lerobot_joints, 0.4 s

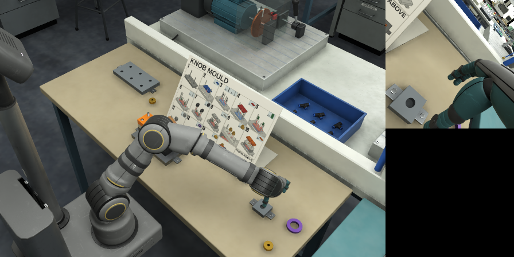R joints 11 34 -49 90 67 59 -84, 462 -308 89, 0 1 -100, 100 1 0, 75, tips 13 -5 105, 18 83 106, 3 83 105. Torso joints 487. Base. Camera -243 -663 1151, 49 50 -71, 72 -70 0
{"j1.pos": 11.0, "j2.pos": 34.4, "j3.pos": -49.2, "j4.pos": 89.6, "j5.pos": 67.3, "j6.pos": 59.2, "j7.pos": -83.7, "grip.pos": 93, "thumb_x.pos": 12.5, "thumb_y.pos": -4.8, "thumb_z.pos": 104.7, "index_x.pos": 18.1, "index_y.pos": 83.0, "index_z.pos": 105.6, "middle_x.pos": 3.0, "middle_y.pos": 83.2, "middle_z.pos": 104.9, "t1.pos": 487.4, "forward.pos": 0.0, "left.pos": 0.0, "turn_left.pos": 0.0}

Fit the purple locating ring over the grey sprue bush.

{"j1.pos": 29.0, "j2.pos": 52.8, "j3.pos": -42.8, "j4.pos": 66.1, "j5.pos": 73.3, "j6.pos": 64.7, "j7.pos": -84.0, "grip.pos": 93, "thumb_x.pos": 12.6, "thumb_y.pos": -4.8, "thumb_z.pos": 104.7, "index_x.pos": 18.1, "index_y.pos": 82.5, "index_z.pos": 105.6, "middle_x.pos": 3.0, "middle_y.pos": 83.4, "middle_z.pos": 104.9, "t1.pos": 487.4, "forward.pos": 0.0, "left.pos": -0.1, "turn_left.pos": 0.0}
